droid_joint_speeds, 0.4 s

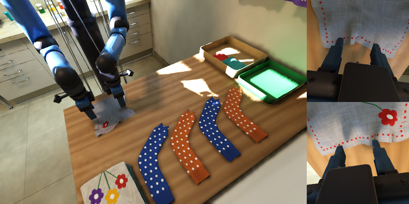R joints -14 5 91 0 -97 -77, 459 -125 51, 0 0 -100, 100 1 0, 54. L joints -27 11 84 0 -95 -63, 457 26 51, 0 0 -100, -100 -1 0, 54. Torso joints 770. Base. Camera 977 17 601, -60 21 -77, 43 90 -8

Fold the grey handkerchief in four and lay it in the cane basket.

[0.01, 0.05, -0.28, -0.01, 0.24, -0.23, 0.43, -0.01, -0.03, -0.18, 0.00, 0.20, 0.22, 0.42, 0.000, 0.000, 0.000, 0.000]
